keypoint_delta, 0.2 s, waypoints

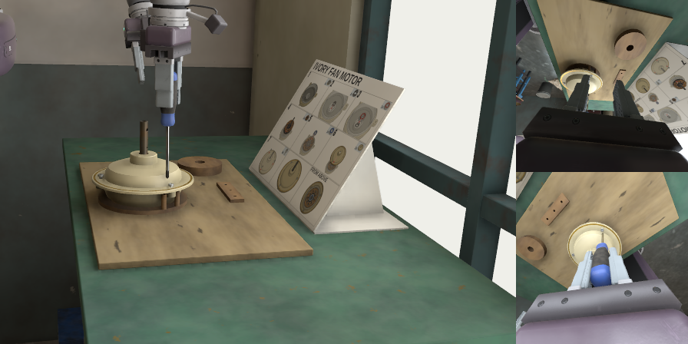R -143 205 1160, 0 100 0, -21 1 -98, 27. L -209 209 1442, 20 89 -40, 95 -9 29, 42. Base. Camera 1238, 2 27 96, 100 -6 0

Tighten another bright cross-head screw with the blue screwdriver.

R506505499495500474506499527 L499500501502500499502500499 B501499500
